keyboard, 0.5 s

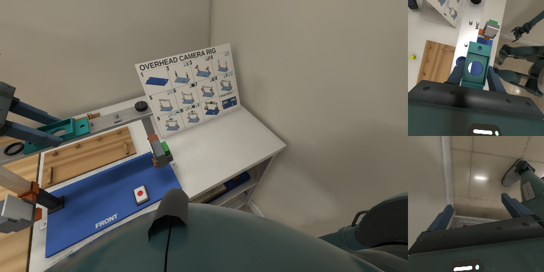R 335 897 82, 1 100 1, -65 1 -76, 110. L -305 247 230, 44 86 25, 49 0 -87, 49. Base. Head -9 49. Camera 1326, 0 75 66, 100 0 0

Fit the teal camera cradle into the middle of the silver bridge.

L> a10 f6 w30 e1 j1 x10
